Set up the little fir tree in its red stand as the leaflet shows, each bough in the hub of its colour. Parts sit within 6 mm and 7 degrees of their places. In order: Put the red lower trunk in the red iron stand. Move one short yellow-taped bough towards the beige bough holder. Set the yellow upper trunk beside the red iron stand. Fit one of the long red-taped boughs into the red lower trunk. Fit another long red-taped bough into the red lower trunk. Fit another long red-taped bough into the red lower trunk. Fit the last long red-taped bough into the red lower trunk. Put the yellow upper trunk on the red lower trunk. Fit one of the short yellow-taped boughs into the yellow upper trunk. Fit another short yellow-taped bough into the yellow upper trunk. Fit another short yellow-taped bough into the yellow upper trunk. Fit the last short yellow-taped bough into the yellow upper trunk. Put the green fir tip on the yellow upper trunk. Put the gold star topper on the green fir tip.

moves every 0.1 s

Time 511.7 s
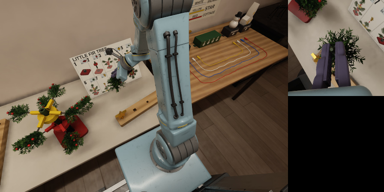C556 R460626367426567498497499600006e508525323

R459465485500496501500
R458466485500496500500
R457467484500496500500
R457469484500496501500
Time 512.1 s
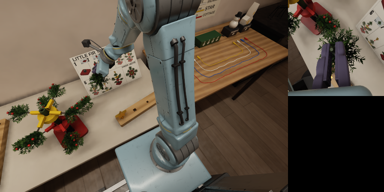C556 R440610360426567493490500599006e507521312

R456469484500495501500
R456471484500495500500
R455472483500496500500
R454473483500496501500
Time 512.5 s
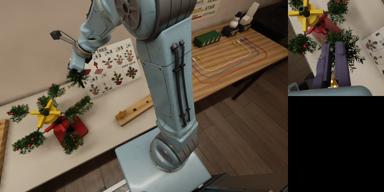C556 R420597353427567488483500599006e504520308

R455475483500495501500
R456477484500495500500
R464481486500497500500
R475487490500498501500
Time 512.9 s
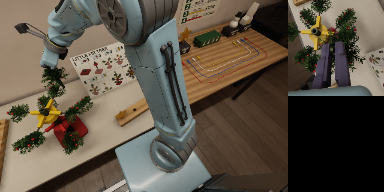C556 R403588346428567484478500597006e498521307

R486493495
R494497498
hold
hold
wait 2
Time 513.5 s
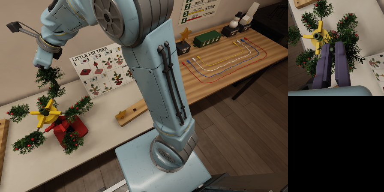C556 R401587345428567483477500597006e496522307

R497501494
R493502487
R489504478500499499500
R486505472
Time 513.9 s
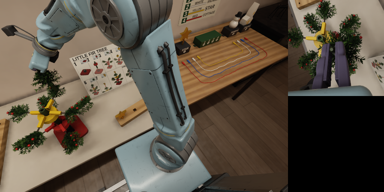C556 R399588342428567483477500597006e495522305

R484505469
R484505469
R484505469499499500500
R484506470
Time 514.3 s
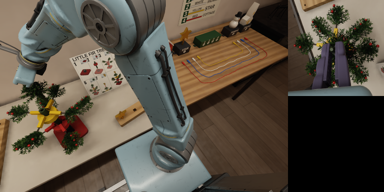C556 R391590327428567482476500597006e492522302

R488506477
R492506485
R496506493
R499507498
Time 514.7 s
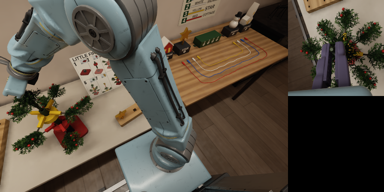C556 R387593319428567482475500597006e490523300

R501510500
R501513501e495502501
R500514501
R499514499
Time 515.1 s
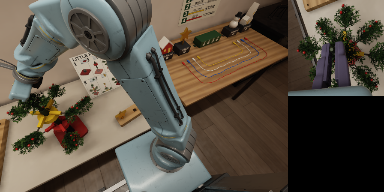C556 R387598320428567481475501597006e488524301

R500511500
R500507500
hold
R500502500
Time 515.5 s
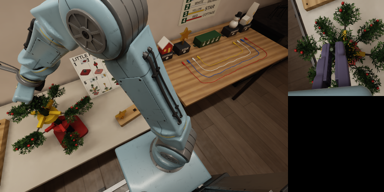C556 R387601319428567481475501597006e487524302

hold
hold
R500502500500500500537
hold
hold
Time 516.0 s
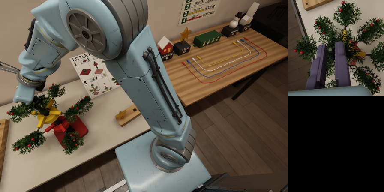C556 R387602319428567481475501597013e487524302

hold
hold
hold
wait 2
R501498502
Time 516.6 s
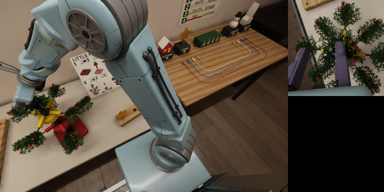C556 R387602319428567481475501597044e487524302

R503495504
R510486507
R517479509
R525482510500499500500
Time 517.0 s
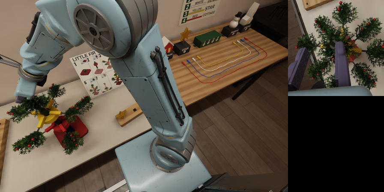C556 R391596322428567481475500597044e491522301

R531493512500497500500
R536510513500496500500
R540526513500494500500
R541535512500493500500
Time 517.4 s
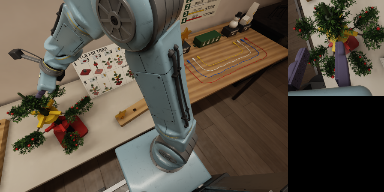C556 R406599327429567477470500595044e499520302

R540537512500494500500
R540538511500494500500
R540539512500494500500
R539540512500494499500
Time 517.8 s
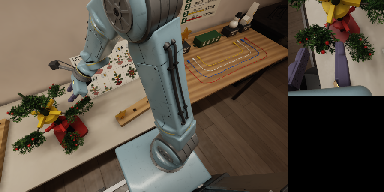C556 R424616332431566471461500592044e499522310

R538541511500494499500
R537541511500494499500
R537542511500494499500
R537543511500494499500e490520533
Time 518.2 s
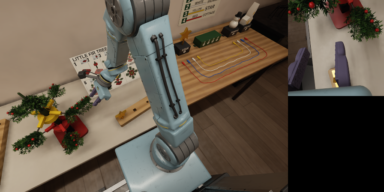C556 R440633337435567465453500588044e496528323

R536543510501495499500
R535543510501495499500
R535543510500495498500
R534544510500495498500
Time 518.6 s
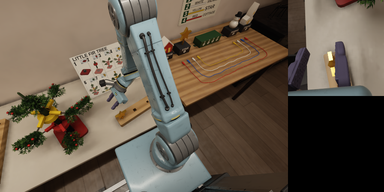C556 R454649341438568461447500585044e493539339

R531542509501495499500
R523531507501496499500
R515520504
R508510502
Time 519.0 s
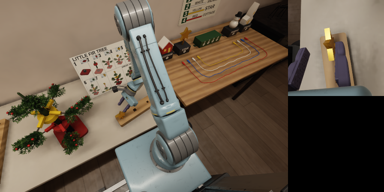C556 R466666344441569457441500581044e493551352

hold
hold
hold
hold
